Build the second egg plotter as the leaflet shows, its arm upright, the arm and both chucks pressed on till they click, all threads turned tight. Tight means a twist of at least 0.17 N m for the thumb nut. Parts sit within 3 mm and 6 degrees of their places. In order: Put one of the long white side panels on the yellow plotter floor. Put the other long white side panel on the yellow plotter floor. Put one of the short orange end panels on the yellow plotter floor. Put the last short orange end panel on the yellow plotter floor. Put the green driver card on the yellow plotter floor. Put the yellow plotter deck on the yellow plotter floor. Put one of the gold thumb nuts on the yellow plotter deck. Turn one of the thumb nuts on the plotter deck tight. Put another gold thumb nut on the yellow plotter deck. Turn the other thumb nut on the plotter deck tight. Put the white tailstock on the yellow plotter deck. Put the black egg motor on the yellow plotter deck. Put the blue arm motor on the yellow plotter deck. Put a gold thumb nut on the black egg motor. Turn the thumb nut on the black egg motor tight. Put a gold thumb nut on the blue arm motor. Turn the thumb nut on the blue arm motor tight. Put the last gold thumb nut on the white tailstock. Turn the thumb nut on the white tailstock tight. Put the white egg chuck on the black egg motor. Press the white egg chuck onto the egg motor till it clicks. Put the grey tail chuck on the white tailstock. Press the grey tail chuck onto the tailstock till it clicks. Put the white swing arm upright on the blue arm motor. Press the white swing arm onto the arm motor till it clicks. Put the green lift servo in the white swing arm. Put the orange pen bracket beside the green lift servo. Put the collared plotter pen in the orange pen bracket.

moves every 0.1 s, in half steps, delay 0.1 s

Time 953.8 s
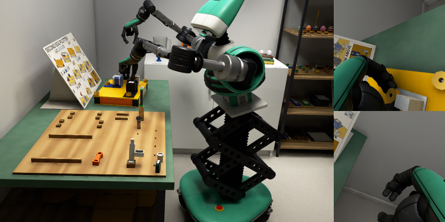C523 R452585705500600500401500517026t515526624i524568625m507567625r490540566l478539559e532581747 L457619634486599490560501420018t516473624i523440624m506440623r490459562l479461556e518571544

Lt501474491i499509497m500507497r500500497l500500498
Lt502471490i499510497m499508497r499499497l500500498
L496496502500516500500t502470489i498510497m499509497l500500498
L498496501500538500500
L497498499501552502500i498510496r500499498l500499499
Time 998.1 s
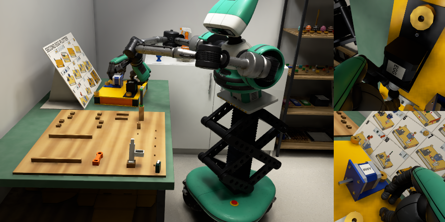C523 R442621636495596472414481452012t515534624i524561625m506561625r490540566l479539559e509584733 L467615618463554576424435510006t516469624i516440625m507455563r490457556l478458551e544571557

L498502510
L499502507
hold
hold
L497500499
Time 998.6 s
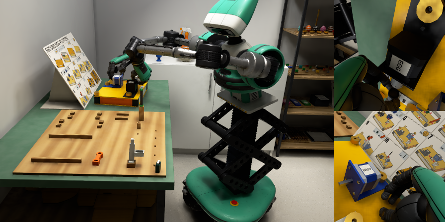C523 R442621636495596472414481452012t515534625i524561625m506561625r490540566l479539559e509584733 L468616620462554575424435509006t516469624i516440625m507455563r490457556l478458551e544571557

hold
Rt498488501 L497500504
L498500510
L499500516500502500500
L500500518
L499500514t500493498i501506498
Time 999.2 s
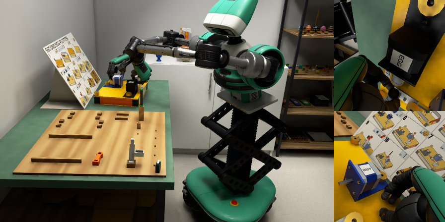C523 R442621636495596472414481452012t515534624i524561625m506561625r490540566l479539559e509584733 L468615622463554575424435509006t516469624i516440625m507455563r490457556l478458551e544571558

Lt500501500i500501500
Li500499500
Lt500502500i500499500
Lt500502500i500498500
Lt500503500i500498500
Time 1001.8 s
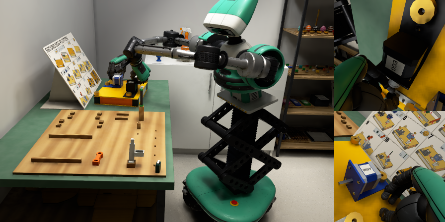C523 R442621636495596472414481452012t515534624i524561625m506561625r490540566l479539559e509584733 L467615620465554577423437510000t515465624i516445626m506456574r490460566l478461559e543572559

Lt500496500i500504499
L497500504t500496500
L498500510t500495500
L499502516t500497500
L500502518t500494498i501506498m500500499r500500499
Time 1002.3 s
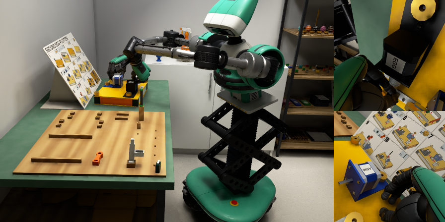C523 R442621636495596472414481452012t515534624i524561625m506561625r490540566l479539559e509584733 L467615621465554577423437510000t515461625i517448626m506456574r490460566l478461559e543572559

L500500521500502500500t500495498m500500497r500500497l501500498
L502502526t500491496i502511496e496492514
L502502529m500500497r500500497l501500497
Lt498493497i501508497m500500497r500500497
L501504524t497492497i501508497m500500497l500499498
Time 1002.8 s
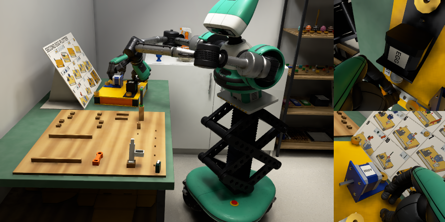C523 R442621635495596473414482452013t513533624i524561625m506561625r490540566l479539559e509584733 L467615622464554576423437509000t519460624i517450625m506456571r490460563l479461557e543571560

Rt501491501 Lt497491497i501509497m500500497r500499498
Lt498489497i502510496m500500497r500499498l500499498
Lt498488496i502511495m500500497
Rt501492502 Lt498487496i502512495r499499498l500499498
Lt498486495i502514494m500499498r499499498l500499498
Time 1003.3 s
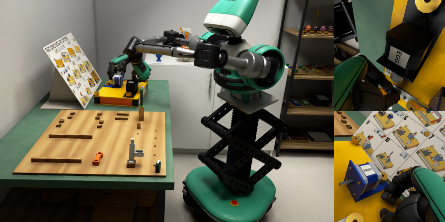C523 R442621635495596473414482452013t514533623i524561625m506561625r490540566l479539559e509584733 L467615622464554576423437509000t519460624i517450625m506456566r490459560l479460554e543571560

Rt502492502 L499502519m500499498r500499498
Rt502492502 L499498512501504497500m500499498r500499498l500499498
L502486504r500499498
L503472496i500515494m500500499
L503464494
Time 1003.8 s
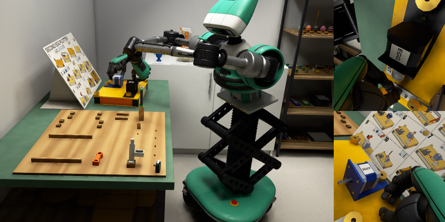C523 R442621636495596473414482452012t517534624i524561625m506561625r490540566l479539559e509584733 L468613623466555577423437511000t519458624i519450625m506455564r490457556l478458551e542571561

Rt499492502 L503470494t498488495
Rt498492502 L505474497
Rt498492502 Lt500487495
Rt498492503 L497500499
Rt498491503
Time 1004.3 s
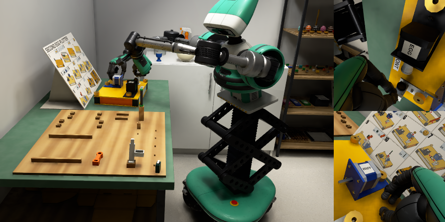C523 R442621636495596472414481452011t516535624i524561625m506561625r490540566l479539559e509584733 L468608621466555577423437511000t516459624i518450625m506455563r490457556l478458551e543569560

hold
L499498498t500490497i501511496m500499498r500499499l500500499
L500490496499500498500t500497499i500504499m500500499
R500514500 L503476485496502497500t499498499i500503499m500501502r500500501l501501501
R500506500t498490501 L511462469492506498500m500501504r500501503l501501503
R500484500 L522454448488508495500m500501504r500502504
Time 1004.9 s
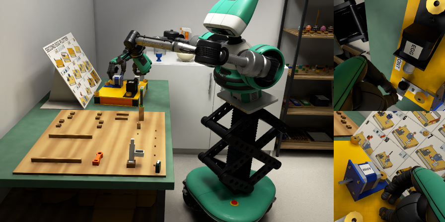C523 R442621636495596472414482452011t516535625i524561625m506561625r490540566l479539559e509584733 L469606620467556576422438512000t516460624i517449625m506455562r490457556l478458550e544568560

R503454501502500499500 L537456428486510494500m500500503l500501503e523464472
R511420503504500500500t499498500 L546462412486512494500e531468461
R522402507506500499500t501506499 L553470404486512494500i501502499r500500501e536470454
R533400514508500498500t501507499 L554478401484512495500m500500501
R546412523512500496500t501506499 L553488399483512493500t500497498
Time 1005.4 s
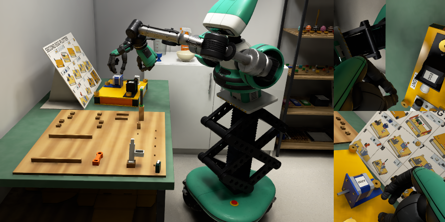C523 R443607636495597475414483452018t514527625i524561625m506561625r490540566l479539559e509581733 L478596602476565572422443525000t515461624i517450625m506456567r490459560l478460554e550560553

R556414529514498497500 L551488400483512493500t500497499i499500500m500501502r500500501l501500501
R571428535517498498500e517474511 L553494404483512493500i499500500r500501502
R581444541517498498500 L551500412484512495500t500496498i500501499r500501501
R584458544517500498500 L541504424485512497500
R579476542518500495500 L531510443485510497500i501502499m500500499r500500499e524484485
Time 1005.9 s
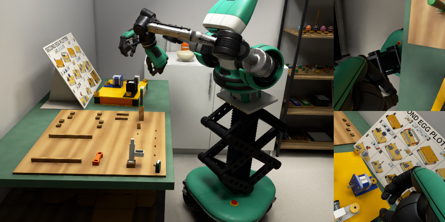C523 R459588644497599486414490450013t515533624i524561625m506561625r490540566l479539559e512576735 L491594577485575564423450540000t515461624i517449625m506457569r490459562l479460555e560556541

R569488536518500495500 L515506465489508497500e516478501
R553498527515498494500 L508504485
R533502516512498496500 L503502494497502499500
R518504509 Li500499500
hold
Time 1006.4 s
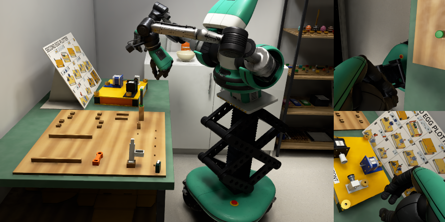C523 R474585652500600499414499449013t515533624i524561625m506561625r490540566l479539559e516576738 L495595568490580559425455548000t515462623i518451625m506457568r490459561l479460555e563553539

hold
hold
Lt500496499
hold
L503498501
Li500499500
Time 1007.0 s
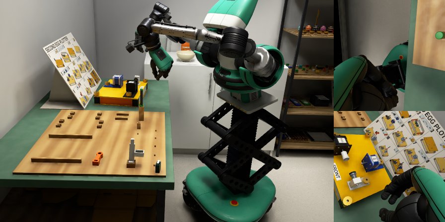C523 R475586653501600500414500448013t515533624i524561625m506561625r490540566l479539559e516576739 L495596568490580559425455548000t515462623i518451625m506457568r490459561l479460555e563553539

hold
hold
Lt499497499 B500500499
B500503492
Li500498500 B502509477
B504516460
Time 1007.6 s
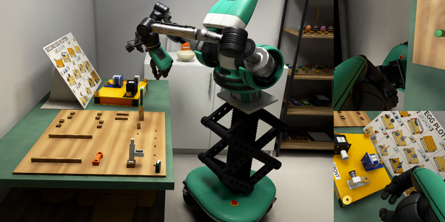C523 R475586654501600500414500450013t515533624i524561625m506561625r490540566l479539559e517576739 L495595569491580559425455549000t515462624i518451625m506457568r490459561l479460555e563553539

B506521445
B507525435
B508528428
B508528426
B508527428
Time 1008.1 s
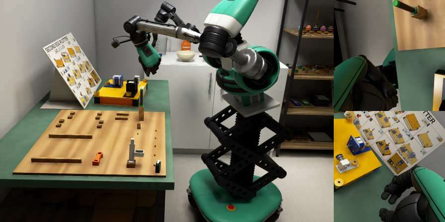C523 R482586669501600500405500469013t515533624i524561625m506561625r490540566l479539559e538576743 L483595582503580559437455564000t515462623i518451625m506457568r490459561l479460555e545553538

B507524435
B506520447
B504514463
B502508480
hold
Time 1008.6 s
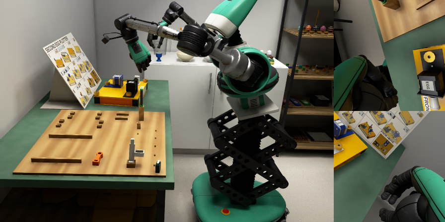C523 R490586681500600500401500487013t515533624i524561625m506561625r490540566l479539559e561576744 L475596595514580558450455574000t515462623i518451625m506457568r490459561l479460555e526553541

hold
hold
hold
hold
Li500497500
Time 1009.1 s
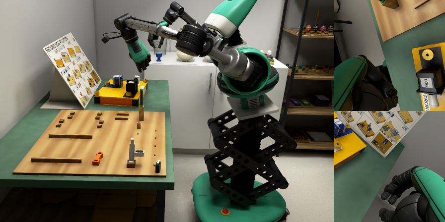C523 R490586682500600499401500487013t515533624i524561625m506561625r490540566l479539559e563576744 L475596596514580558451455575000t515462623i518451625m506457568r490459561l479460555e525553541

Lt500504500i499487503m500501506
Lt499520503i500472504m499498526r500500501
Lt498540502i501454501m499469551r500500502l500500501
Lt500547498i505456498m500444549r500501503l500501502
Li506463494m501446530r500501503l500502503
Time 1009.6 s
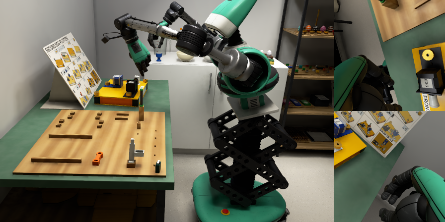C523 R490586682500600500401500487013t515533624i524561625m506561625r490540566l479539559e562576744 L475595596514580558451455575040t513488627i518420629m505446608r490459562l479460556e525553541

Lt501518496i505480495m501467508r500500502l500501503
Lt501506498m501484500r500500502
Lm500491500
Lt500499500i500497499
hold
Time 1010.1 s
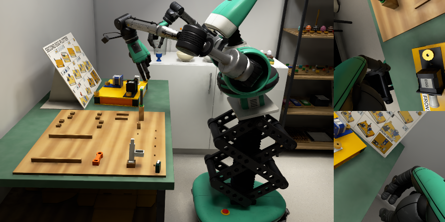C523 R490586682500600500401500487013t515533624i524561625m506561625r490540566l479539559e562576744 L475595596514580558451455575096t515514622i524396625m506395626r490460566l479461559e525553541

hold
L501492497498502501500t500488502i500506501m500505500
L501486493494504501500t501482502i500512501m500511499
L500478479488508504500t501482502i500512501m500511500
L500474462480514506500t500486501i500512500m500511500e518464513
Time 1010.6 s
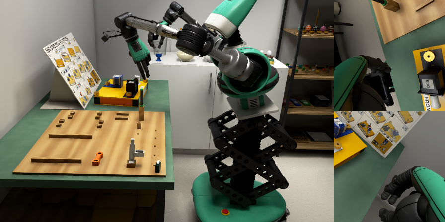C523 R490586682500600500401500487013t515533624i524561625m506561625r490540566l479539559e562576744 L475594595515582555452457577083t515500624i524403626m506402625r490460566l479461559e526552542

L504476435475518509500t500488500i500512500m500512500e531450504
L507480415473520510500t500488500i500512500m500512500e539452488
L509488398475518509500t500489500i500511500m500512500e539470466
L510490391479516507500t500490500i500512500m500512500e538482453
L513494387481514508500t500492500i500512500m500512500e540490443
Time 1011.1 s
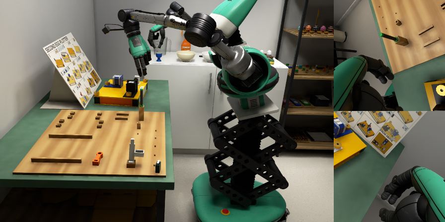C523 R490586682500600499401500487013t515533624i524561625m506561625r490540566l479539559e562576744 L476590575515592536468470590047t515482625i524421626m506419626r490460566l479461559e533543540

L513496387483512507500t500500499i500501500m500502500e542494442
L513498387484510508500t500494498i500503499m500504499r500500499l500500499e543498444
L511498388486510507500t500499500i500502500m500504500r500500501l500500501e543504444
L511500388488510507500t500496499i500505499m500504499r499500500l501500500e543510444
L512498385488510507500t501493499i500506499m500504499r500499498l501499498e539520441
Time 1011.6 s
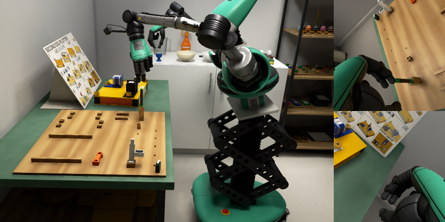C523 R490586682500600499401500487013t515533624i524561625m506561625r490540566l479539559e562576744 L478589546512597522479480596031t515475624i524429625m506429625r490460566l478461559e543542525

L512500385488508507500t500501500i500501500m501500500r500499500l501500500e538530439
L513502387488508507500t500497500i500501500m500502500r500500499l500500499e537536442
L513502387489508506500t499504501i500498501m500500501r500500502l500500502e537538446
L513504387489508506500l500500501e535544450
L512504385489506506500r500500501e534546453
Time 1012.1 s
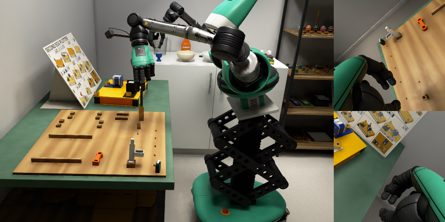C523 R490586682500600499401500487013t515533624i524561625m506561625r490540566l479539559e562576744 L481589517508599513487488598027t515473624i524432625m506431625r490460565l479461559e553550511

L510506386489506506500e531552456
L510506386490506507500e530556459
L513510387492508506500e526558464
L512510385492506506500e530548471
L512514385491506505500e531540477
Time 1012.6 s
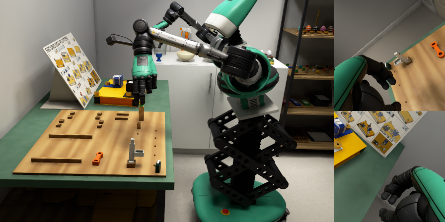C523 R490586682500600499401500487013t515533624i524561625m506561625r490540566l479539559e563576744 L483591488503600506494494600029t515475624i524431625m506431625r490460566l479461560e561563500

L509518389492506506500e524538481
L510524395492506506500
L508538408
L504548426
L499556451
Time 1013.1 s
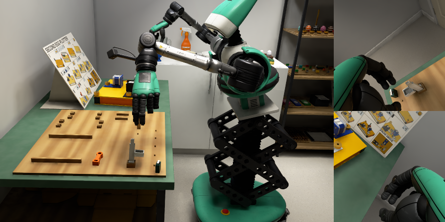C523 R490586682500600499401500487013t515533624i524561625m506561625r490540566l479539559e562576744 L484598462499600501498499600029t515475624i524431625m506431625r490460566l479461560e566571495

L498556471
L498544488
L498528496
L500512500
L500504500
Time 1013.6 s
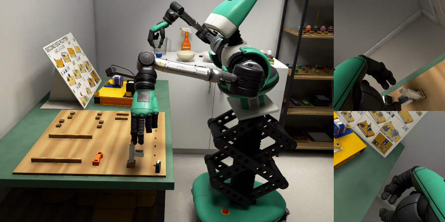C523 R490586682500600500401500487013t515533624i524561625m506561625r490540566l479539559e562576744 L484608457499600500498500600029t515475624i524431625m506431625r490460566l479461560e567575494

hold
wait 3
L498498501
hold
hold
hold
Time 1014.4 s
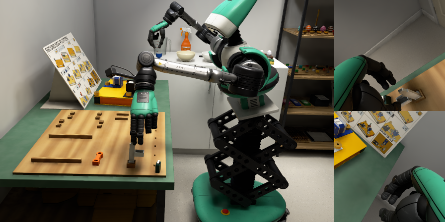C523 R490586682500600500401500487013t515533624i524561625m506561625r490540566l479539559e562576744 L483609457499600500498500600029t515475624i524431625m506431625r490460566l479461560e567575494

L501510502500498500500
L503522501
L503536501501498502500
L503542501501496502500
L503540501
L501532502
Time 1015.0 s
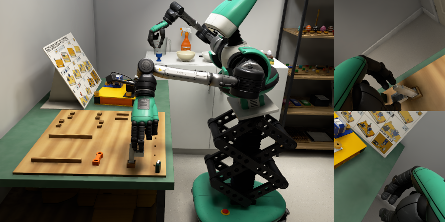C523 R490586682500600500401500487013t515533624i524561625m506561625r490540566l479539559e562576744 L484615457498600501496499600029t515475624i524431625m506431625r490460566l479461560e568577494

L501524502
L500516500
L500508500
hold
hold
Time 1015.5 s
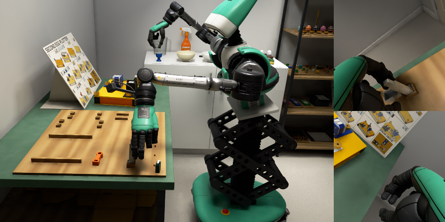C523 R490586682500600500401500487013t515533624i524561625m506561625r490540566l479539559e562576744 L484621457498600501495499600029t515475624i524431625m506431625r490460566l479461560e569579493

Lt500498500i500503500m500503500
Lt500496500i500505500m500505500
Lt500496500i500505500m500505500
Lt500496500i500505500m500505500
Lt500497500i500505500m500505500
Lt500497500i500505500m500505500
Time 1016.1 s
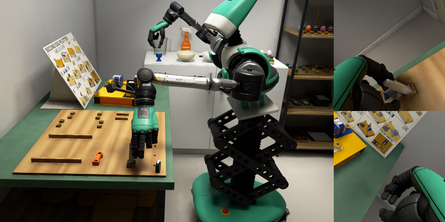C523 R490586682500600500401500487013t515533624i524561625m506561625r490540566l479539559e562576744 L484621457498600501495499600021t515472624i524436625m506436625r490460566l479461560e569579493

Lt500497500i500506500m500505500
Lt500499500i500501500m500501500
Lt501492498i499504498m500504498r500500499l500500499
Lt502483495i498507497m500507496r500500497l500500497
Lt502478492i498510496m500510495l501500497
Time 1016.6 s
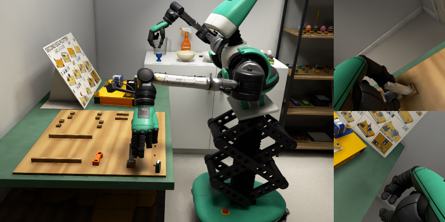C523 R490586682500600500401500487013t515533624i524561625m506561625r490540566l479539559e562576744 L484621457498600501495499600015t515470624i524440626m506440626r490460566l479461560e569579493

L500496500r500500497
L502490499i499511496m499510495r500500497l501499497
L500478500
L500470500i498511496r500500497
L500468500r500500497l500500498
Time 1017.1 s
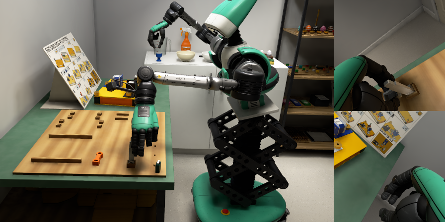C523 R490586682500600500401500487013t515533624i524561625m506561625r490540566l479539559e562576744 L484619457498600501495499600013t515468624i524441625m506440625r490460561l479460555e568579493

L503474501
L501484502r500499497l500500498
hold
L500498500
Lr499499499l500499499
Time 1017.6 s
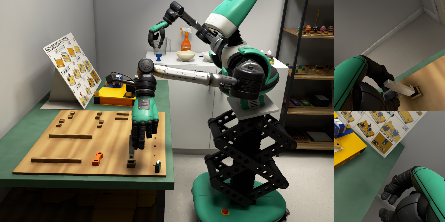C523 R490586682500600500401500487013t515533624i524561625m506561625r490540566l479539559e562576744 L484614457498600501495499600013t515468624i523440625m506441625r491459557l479460552e568578494

hold
R497498499497500499500 L500490500
R491496496494500497500 L500476500t501480493m500510496r500499499l500499499e497488504
R477492487486498491500 L498454505500504500500e497482504
R460492476479498486500 L499428514500512500500e497478504
R440494464473498483500 L495418530500520500500
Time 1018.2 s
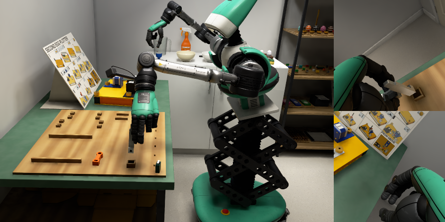C523 R487585680504600493401503486013t515533624i524561625m506561625r490540566l479539559e561575743 L484607458498600501497499600013t515468624i523440625m507440625r490458556l478458551e568576494

R426500455469498480500 L493422551500530500500
R418506448468498478500 L487436575501536497500
R415514446468498478500 L485450592501538497500
R412522445466498479500 L483462604502538499500
R412528445467498481500e435504451 L482472611502536499500
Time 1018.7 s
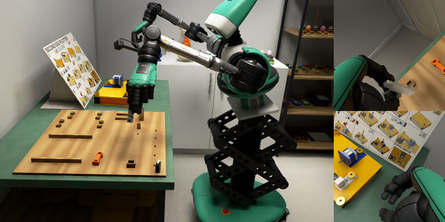C523 R468586667523592468403517482013t515533624i524561625m506561625r490540566l479539559e545573735 L481591474499600501524500597013t515468624i523440625m507440625r490458556l478458551e568572494

R417538449467498481500 L479478615502534499500e492482506
R423548453469498480500 L480482617502532499500e487476509
R436558461473500483500 L480486617502532499500e483476511
R454560472477500487500 L479490618502532499500e480476513
R472552485484500491500 L479492618502530499500e473474517
